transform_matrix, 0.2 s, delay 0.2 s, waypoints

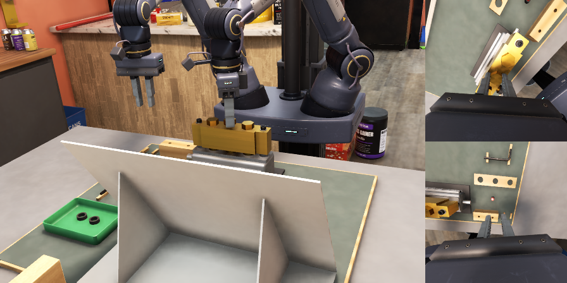R 516 -222 200, 0 0 -100, 18 -98 0, 22. L 503 8 169, 0 0 -100, -89 -46 0, 25. Base. Camera 1363 422 542, -80 -43 -41, -44 89 -8
right matrix: 0.984 0.180 -0.001 0.516 0.180 -0.984 0.001 -0.222 -0.001 -0.001 -1.000 0.200; gripper: 0.022
left matrix: 0.459 -0.889 0.002 0.503 -0.889 -0.459 -0.003 0.008 0.003 0.000 -1.000 0.169; gripper: 0.025
base: 0.000 0.000 0.000

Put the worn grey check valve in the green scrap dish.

left matrix: 0.814 -0.580 0.000 0.503 -0.580 -0.814 -0.001 0.007 0.000 0.001 -1.000 0.172; gripper: 0.000
